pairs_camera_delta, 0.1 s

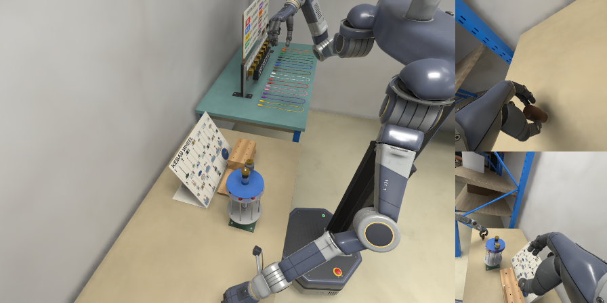R 214 -436 966, 0 94 35, -83 20 -52, 56, tips 15 11 124, 24 82 125, 7 82 126, -10 40 66, -21 39 60. L 36 520 846, 4 70 71, 98 -17 11, 36, tips 16 -23 124, 23 -74 125, 6 -74 125, -10 -40 65, -21 -39 59. Base. Camera 1753, -4 -71 -71

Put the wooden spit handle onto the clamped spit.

R: position x=+1 y=+0 z=+0 thumb thumb_x=+0 thumb_y=+0 thumb_z=+0 index index_x=+0 index_y=+0 index_z=+0 middle middle_x=+0 middle_y=+0 middle_z=+0 ring ring_x=+0 ring_y=+0 ring_z=-1 little little_x=+0 little_y=+0 little_z=+0 | L: position x=+1 y=+6 z=+5 rotation rx=-0.1 ry=-0.1 rz=+0.1 grip=+8 thumb thumb_x=+0 thumb_y=+5 thumb_z=+1 index index_x=+0 index_y=-3 index_z=+1 middle middle_x=+1 middle_y=-3 middle_z=+0 ring ring_x=+0 ring_y=+0 ring_z=+0 little little_x=+0 little_y=+0 little_z=+1 | base forward=+0 left=+0 turn_left=+0.0
